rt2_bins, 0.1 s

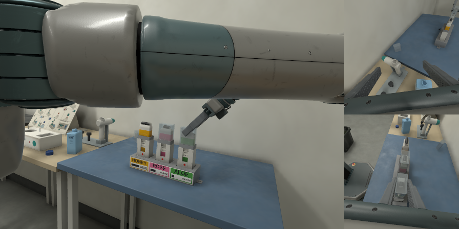R 590 -282 969, 4 67 -74, 100 -6 0, 31. L 694 366 1036, 44 -63 -64, -82 -57 -1, 128. Base. Camera -88 -473 1130, 92 35 -14, 37 -93 7

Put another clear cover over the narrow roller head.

0 128 128 128 128 128 128 166 128 128 128 128 128 128 0 128 128 128
